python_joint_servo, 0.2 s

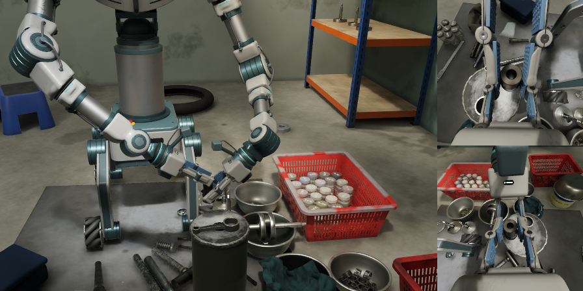R joints 85 7 -124 69 -151 -12 -147, 461 160 366, 0 84 -54, 100 0 0, 28. L joints 31 25 -22 75 76 -69 86, 461 164 313, 1 -73 -69, -100 -1 0, 35. Torso joints 71. Camera 1444 0 906, -90 18 -41, 19 98 0
right.servo_j([1.477, 0.116, -2.159, 1.206, -2.636, -0.216, -2.568])
right.gripper.move(0.028)
left.servo_j([0.545, 0.444, -0.380, 1.308, 1.322, -1.204, 1.509])
left.gripper.move(0.035)
torso.move(0.071)

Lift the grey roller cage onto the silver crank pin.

right.servo_j([1.490, 0.092, -2.185, 1.192, -2.628, -0.202, -2.546])
right.gripper.move(0.000)
left.servo_j([0.545, 0.444, -0.380, 1.306, 1.323, -1.204, 1.507])
left.gripper.move(0.025)
